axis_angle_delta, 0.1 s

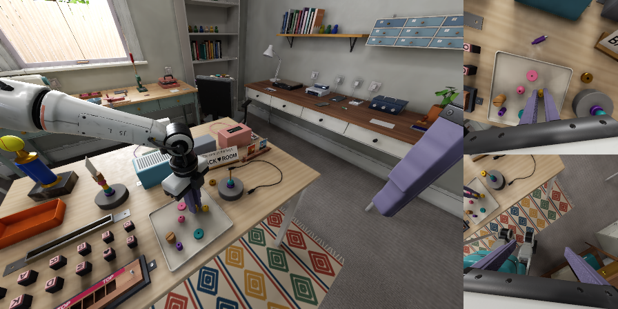R 287 -237 310, 0 0 -100, 0 -100 0, 128. L 436 159 26, 0 0 -100, 92 -40 0, 14. Base. Head 6 38. Camera 156 9 473, 78 8 -62, 11 -99 0

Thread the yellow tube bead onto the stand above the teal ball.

left position: 0.0 0.0 0.3; gripper: 0.0
base: 0.0 0.0 0.0
